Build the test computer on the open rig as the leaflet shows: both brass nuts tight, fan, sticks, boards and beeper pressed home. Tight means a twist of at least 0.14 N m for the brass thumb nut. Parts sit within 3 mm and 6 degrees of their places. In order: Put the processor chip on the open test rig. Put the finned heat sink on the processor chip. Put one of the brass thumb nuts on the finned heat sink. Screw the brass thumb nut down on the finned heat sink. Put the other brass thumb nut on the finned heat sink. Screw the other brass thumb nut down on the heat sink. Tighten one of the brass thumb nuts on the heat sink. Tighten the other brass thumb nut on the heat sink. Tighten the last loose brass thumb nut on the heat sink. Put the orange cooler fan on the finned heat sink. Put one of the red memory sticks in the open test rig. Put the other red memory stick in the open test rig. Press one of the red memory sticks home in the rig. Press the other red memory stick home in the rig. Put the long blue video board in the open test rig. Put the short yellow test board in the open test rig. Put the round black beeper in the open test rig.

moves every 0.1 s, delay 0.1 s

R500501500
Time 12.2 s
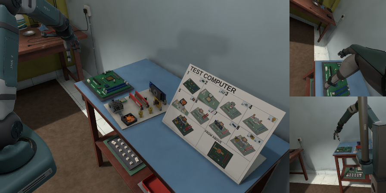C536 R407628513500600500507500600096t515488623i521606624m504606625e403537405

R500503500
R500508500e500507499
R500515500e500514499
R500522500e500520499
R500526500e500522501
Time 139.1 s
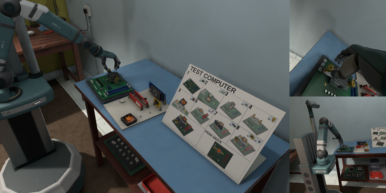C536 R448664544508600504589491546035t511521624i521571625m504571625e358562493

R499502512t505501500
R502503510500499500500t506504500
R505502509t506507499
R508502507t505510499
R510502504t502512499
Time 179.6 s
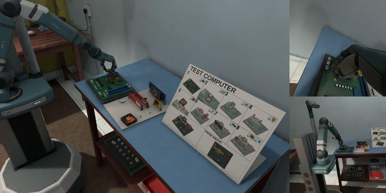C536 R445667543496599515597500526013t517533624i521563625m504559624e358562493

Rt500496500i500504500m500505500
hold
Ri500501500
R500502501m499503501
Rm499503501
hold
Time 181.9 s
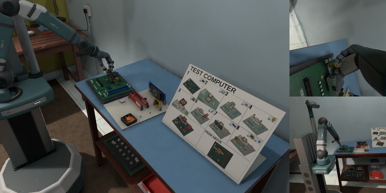C536 R444667544532592479554500584014t515533625i522564625m504560626e356562494

R502501499506510507500t501516495i499489497m501495498
R503500499510519513500t502518493i499488496m501494497
R504500498513524514500
R504500497513524512500t504519493
R502500498508515507500t504521493i500487496
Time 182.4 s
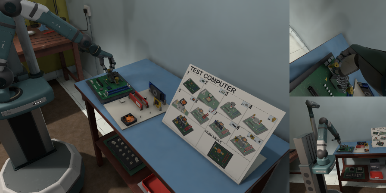C536 R445667544509599490578500562013t514533624i521563625m504559624e358563494

hold
hold
R500500500500500500500t504521492i498486495
R500500500501502501500t504522492
R501500499506510504500m500494498
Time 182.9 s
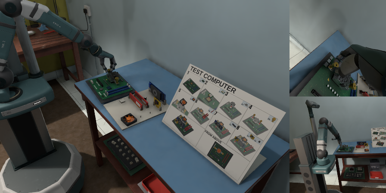C536 R445667543505600492581500558012t514533624i521563625m504559624e358563494

R502500497512519506500t505525490i499484494
R502501496515524507500i499483494
R502501496515523506500
R501500498510515504500t505525490
hold
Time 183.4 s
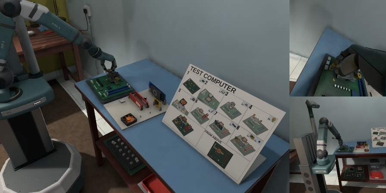C536 R445667543496599513596500528011t514533624i521562625m504557624e358562493

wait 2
Rt502513496i500491497m500498499
Rt499500500i500499500m500499500
Rt500498500i500502500m500502500
R500501500t500496500i499504500m500504500
Rt501495499i500506499m500509500
Rt501495500i500504500m500508501
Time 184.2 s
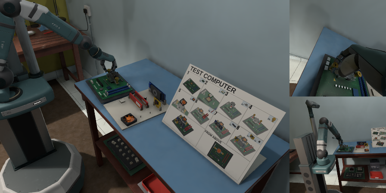C536 R445667543496599515597500526017t514530625i521564626m504559624e358562493

Rt501497500i500501500
hold
R500501501495493498500i500499500m500502501
R499501503487480495500
R498501504481470491500t500501500
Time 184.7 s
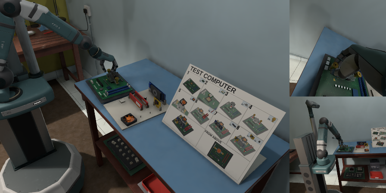C536 R445667543497599512596500530026t515526624i521567625m504567625e358562493

R497501504480467488500
R496502503481467485500
R495503503482467482500m500499500
R496502502486475484500t500505500i500495500m500494500
R498501501493488492500
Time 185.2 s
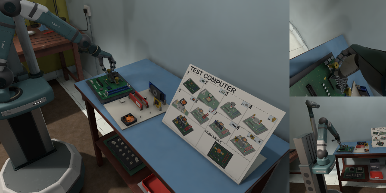C536 R445667544523596482563500577026t515527624i521567625m504568626e357562494

R499501500498497498500i500495500m500494500
Rt500504500i500499500m500494500
Rt500501500m500494499
Rt500499500m500494499
Rt501509498i500492498m500497498
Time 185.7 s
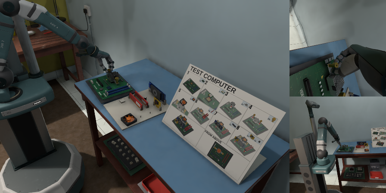C536 R445667544532592479554500584016t515531625i521564626m504559626e356562494

Rt502517494i500487496m501495497
R501501499503505504500t502521493i499485495m501494497
R502500499508515510500t502521492i499485494m501493496
R503500499512522514500t502522492i499484494m500492496
R503500498513525514500t503522491
R502500498511520510500t504525490i499484494
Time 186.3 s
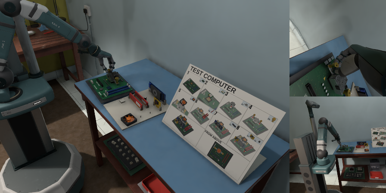C536 R445667544517597484569500572012t514533624i521561625m504558625e357562494

hold
Rt505524491
R500500500500500500500i498483494
hold
R501500499503506502500
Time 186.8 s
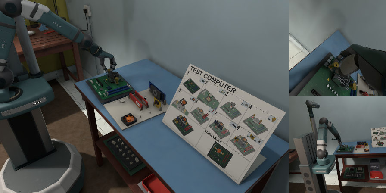C536 R445667543506599492581500559011t513534624i522562625m503558624e358563494

R502500498509515505500
R502500497514522507500
R501500497516525507500t506524490m501494498
R501501497513519505500
R501501499506509502500
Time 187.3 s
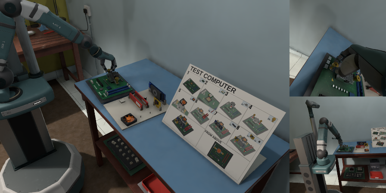C536 R445667543497600509594500534011t514533624i521562626m504557624e358562493

hold
Ri499482493m501496499
R500500500500500500500
hold
hold
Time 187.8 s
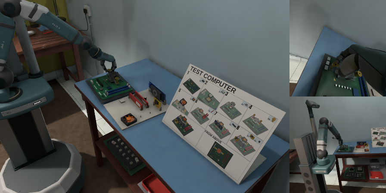C536 R445667543496599515597500526011t515533624i520562626m504556624e358562493

Rt502513496i500491497m500498499
Rt499500500i501500500m499500500
Rt500498500i500502500m500502500
R500501501t500496500i499504500m500504500
Rt500494500i499506500m501510501
Ri500504500m500511501
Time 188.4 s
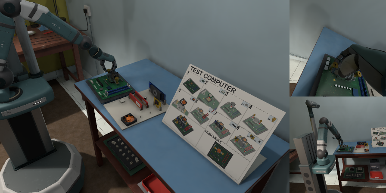C536 R445667543496599515597500526018t515529624i520565626m504559624e358562493

Rt500498500i501501500m500507501
hold
R499501501495493498500
R499500503487480495500
R498500504481471491500
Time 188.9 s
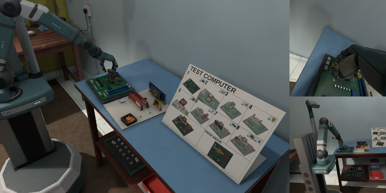C536 R445667543497600509594500533026t515526624i521567626m504568625e358562493

R497501503480467488500
R496502502481467485500
R495502503482467482500
R496502502486474484500t500505500i500494500m500495500
R498501501493487491500
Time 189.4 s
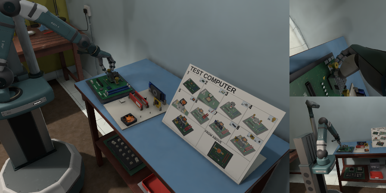C536 R444667543527594480560500580026t515526624i521567626m504568626e356562494

Rt500505500i500493499m500494499
Rt500504500i500499499m500494500
Rt500499500m500495500
Rm500498500
Rt501509497i499491498m500498498
Rt502517495i499487496m500495497
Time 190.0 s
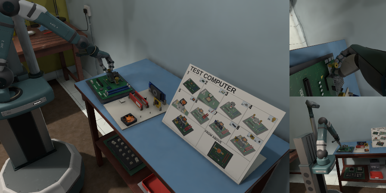C536 R445667544533592479554500584017t515530624i521564625m504560626e356562494

R500501499503506504500
R502500499508515510500t502517495i500487496
R503500498512522514500t503518494i499486495m501494497
R503500498513525514500t503519493i499486495
R502500498511520510500t504521493i499485495
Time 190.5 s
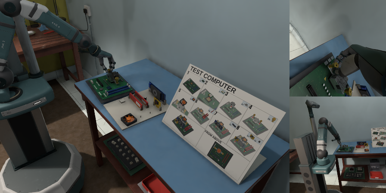C536 R445667544514598486572500569013t514533624i521562625m504559624e357562494

R501500498505510505500t505523491i499483494m500493498
Rt505524491
hold
Ri499482493
R500501499503505501500
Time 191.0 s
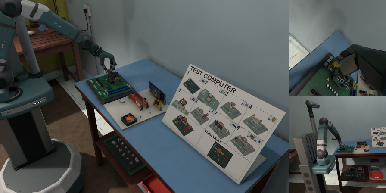C536 R445667543506599491581500559012t514533624i521562626m504558625e358563494

R501501498509515505500
R502500498514522507500
R502500497516525507500
R501500497513520505500t506523491m501496498
hold
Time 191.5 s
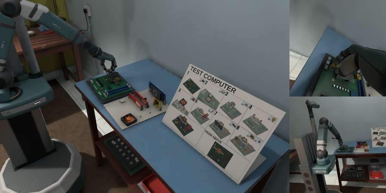C536 R445667543497599511595500531011t513534624i522562625m504557624e358562493

R501500500502503501500
R501500500
hold
Rt504512496i499491497m500499499
Rt499500500i499500500m500500501
Rt500498500i500502500m500502500
Rt500497500i500504500m500504500
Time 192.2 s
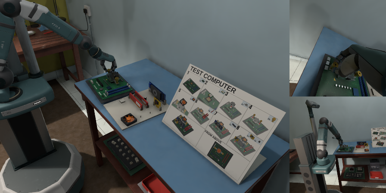C536 R445667543496599515597500525013t513532624i522562626m504557624e358562493

Rt501495500i500506500m500509500
Rt502495500i499504500m500510501
Rt502497500m500506501
hold
R499502501495492498500
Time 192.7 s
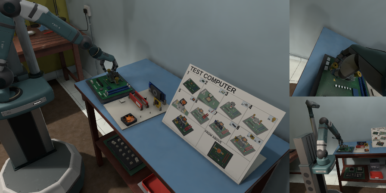C536 R445666543496599515597500525026t514526624i521568626m504567625e358562493

R498502503486479494500
R498501505481470491500
R498501504480468488500
R496502503481467485500
R495502503482467482500
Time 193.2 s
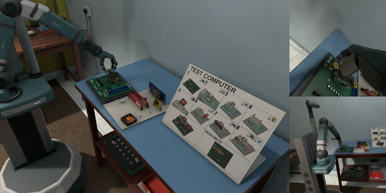C536 R445667543507599491580500560027t515526624i521568626m504567625e358563494

R496502502486475484500t501504501i500494500m500496501
R498502501493488492500
R499502500498497498500t500505500i500494500m500495500
Rt500506500i500499500m500494500
R499501500500500500500t500501500m500494500
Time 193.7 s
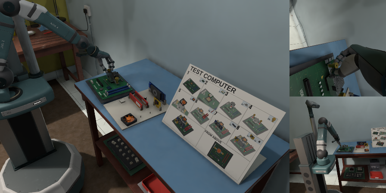C536 R445667544532592479554500584019t515530625i521564626m504564626e356562494

Rm500494500
Rt501510497i499490497m500497498
Rt502519494i499486496m500496497
R501501499503506504500t502523492i499484495m500494496
R502500499508515510500t502519494i499487496m500494497
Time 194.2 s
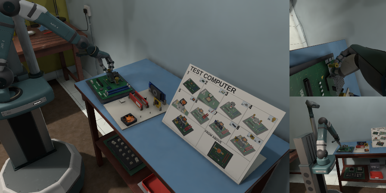C536 R444667544531593479555500584014t515532624i521562626m504560626e356562494

R504499498512522514500
R504499498513525514500
R503500498511520510500m501495498
R502500498t504521493i499485495
Rt504524491i499484494m500494498
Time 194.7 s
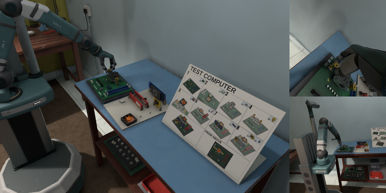C536 R445667544506599491581500559013t514532624i521561626m504559625e358563494

R500500499500500500500t505526490i499482493m500494497
hold
R501500499503505502500
R502500497509515505500
R502500496514522507500
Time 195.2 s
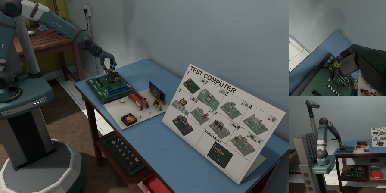C536 R445667544502600497586500551012t514533624i521561626m504559624e358563494

R502500496516525507500
R502500496513520505500
hold
hold
R501500499500500500500
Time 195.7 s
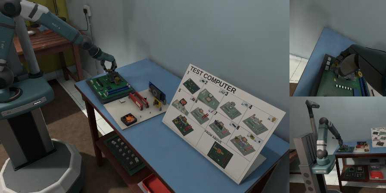C536 R445667543496599515597500526012t515533624i521561626m504558624e358562493

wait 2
Rt502513496i499491497m500498500
Rt500501500i500500501m500499500
Rt500498500i500502500m500502500
Rt500496500i500504500m500504500
Rt500495499i500506499m500508500
Ri500505499m500506501
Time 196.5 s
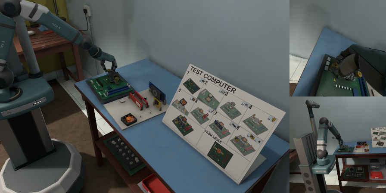C536 R445667543496599515597500526018t515529625i521564626m504560624e358562493

R499501500i500502499m500504501
Rt500499500m500503501
R499501501495493498500
R499501503487480494500t500501500
R498501504481471491500
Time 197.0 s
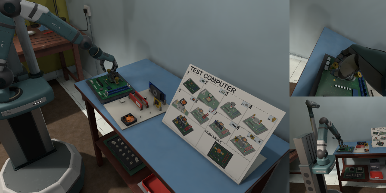C536 R445667543496599512595500530027t515525624i521568625m504567625e358562493

R497501504480467488500
R496501502481467485500
R495502502482467482500
R496502502486475484500t500504500i500496500m500496500
R498502501493487492500
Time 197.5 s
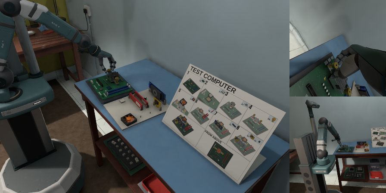C536 R444667543523596482563499577026t515526624i521568625m504568625e356562494

Ri500496500m500495500
R500501500500500500500t500503500i500501500m500495500
Rt500503500m500495500
Rm500495500
Rt500499500m501500500
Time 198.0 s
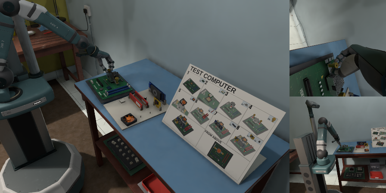C536 R444667544532592479554500584017t515531624i521566625m504561625e356562494

Rt501506498i500495499m501498499
Rt501511497i500492498m500497498
Rt501510497m500496498
R500500500503505504500t501512497i499492498m500496498
R502500500508515510500t501514496i499491498m500495498
R503500499512522514500t502516495i499489497m500494498
R504500498514525514500t503515495i499491497
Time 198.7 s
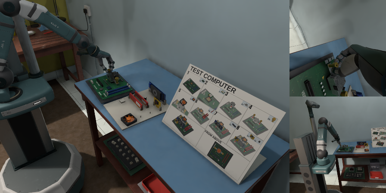C536 R445667544520596483566500575013t514533624i521563625m504559625e357562494

R503500498511520510500t504518494i499490497
Rt505519493i499490496m501495497
Rt505522492i500488496m501494497
R500500500500500500500t505523491i500487495
hold
R500500500t506522491
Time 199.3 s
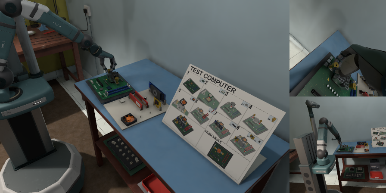C536 R445667543506599492581500559012t513534624i522562625m504558624e358563494

R501500499503506502500
R501500499509515505500
R502500498514522507500
R502500497516525507500
R501500497513520505500
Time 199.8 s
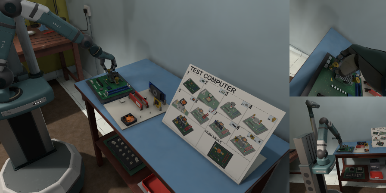C536 R445667543498600506592500538011t513534623i522562625m504558624e358563494

R501500499507510502500
R501500500
Rt508522491i498487495
hold
Rt504511497i499493498m500498499
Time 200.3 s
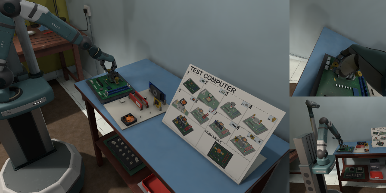C536 R445667543496599515597500526011t512534623i522562625m504558624e358562493

Rt499500500i501500500m500501500
Rt500498500i501502500m500502500
Rt500497500i500504500m500504500
Rt501497500i500504500m500504500
Ri500501500
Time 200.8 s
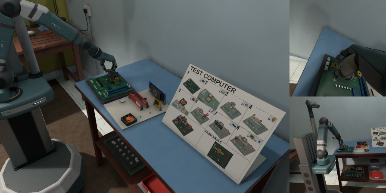C536 R445667543496599515597500526018t512530624i522565625m504561624e358562493

Ri500499500
Rt501498500m500503500
R499501501495493498500t501498500i499501500m500504501
R499501503486480495500t502498500
R498501504481470491500t502499501m500502501
R497501504480467488500
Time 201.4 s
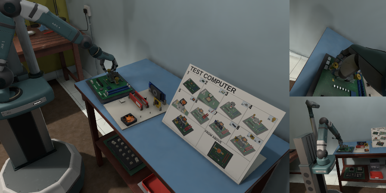C536 R445667543498600506592500538024t514527624i522566625m504566625e358563493

R496501503481467485500t501499501i500501501
R495502502482467482500m500501500
R496502501486474484500t500506500i500496500m500495500
R498502501493487492500i500494500m500495500
R499502501t500506500i500494500m500495500
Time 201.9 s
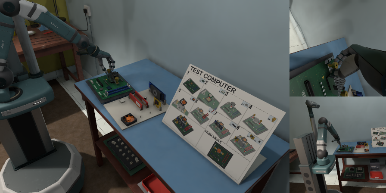C536 R444667543532593479555500584021t515529625i522565625m504565625e356562494

Rt500505500i499500500m500495500
Rt500500499m500495500
Rt501506498i500495498m500499499
Rt502515496i500488497m500497498
Rt502521493i499485496m500495497
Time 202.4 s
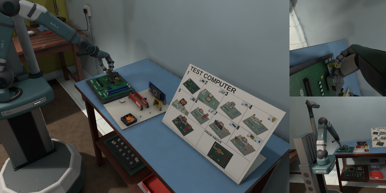C536 R444667544532592479554500584016t515531624i521563625m504561625e356562494

R501501499503506503500
R502500499508515510500
R504500499512522514500t503520493i500486495m501494498
R504500498513525514500t504521493i500485495
R503500497511520510500t505523491i499485494m501494497
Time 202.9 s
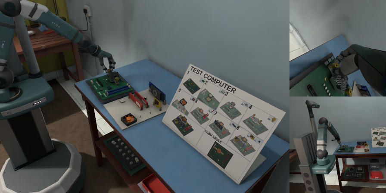C536 R444667544514598486572500569013t513533624i522561625m504560625e357562494

R502500498t506521492i498487495
Rt506520493m500495498
R501500499500500500500t506522492i498486495
Rt506525491i498484494m500494498
R502500498503505502500t507526490i498483493m501493497
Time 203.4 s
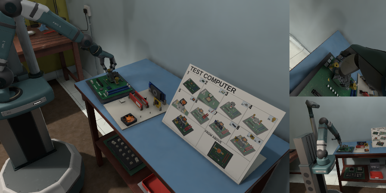C536 R445667544506599492581500559012t513533624i522561625m504560625e358563494

R502500497509515505500
R503500496514522507500
R502500496516525507500
R502500496513520505500
R501501497507510502500
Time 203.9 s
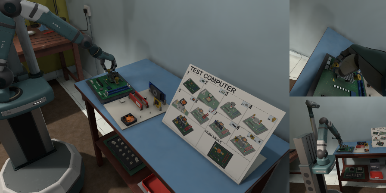C536 R445667544496599511595500531012t514533624i521561625m504559624e358562493

hold
R501500498
hold
Rt502514496i499491497m500497499
Rt499500500i500499500m500500501
Rt500498500i500502500m500502500
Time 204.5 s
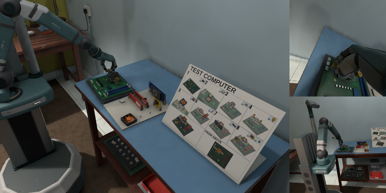C536 R445667543496599515597500526012t515533624i521561625m504559624e358562493

Rt500496500i500504500m500504500
Rt500495499i500506499m500507500
Rt500495500m500506501
Rt500497500i500502500m500504501
R499501501t501500500
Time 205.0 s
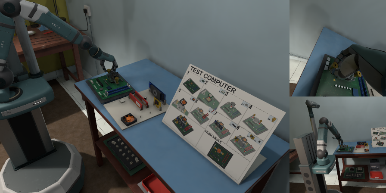C536 R445666543496599515597500526025t515526624i521568625m504565624e358562493

R499501502495492498500
R499501503487480495500i500499500m500501500
R498501504481471491500
R497501504480467488500
R496502503481467485500
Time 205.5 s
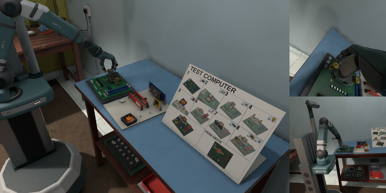C536 R445667543501600498587500549026t515526624i521567625m504567625e358563494

R496502502482467482500
R496502501486474484500t500505500i500495500m500496500
R498501500493487491500
R499502500i500495500m500496500
Rt500504500i500500499m500496500
